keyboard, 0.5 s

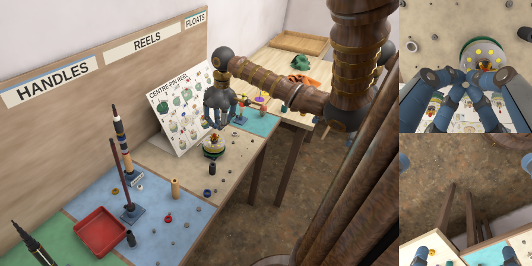R 559 579 760, 0 100 0, -95 0 31, 195, tips 0 -110 179, 109 0 179, 0 109 179, -109 0 179. L 80 624 823, 0 100 1, 21 1 -98, 8, tips 0 15 178, 14 0 179, 0 -13 179, -14 0 179. Base. Camera 764, 0 63 78, 100 0 0

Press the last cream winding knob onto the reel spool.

L> f7 x8
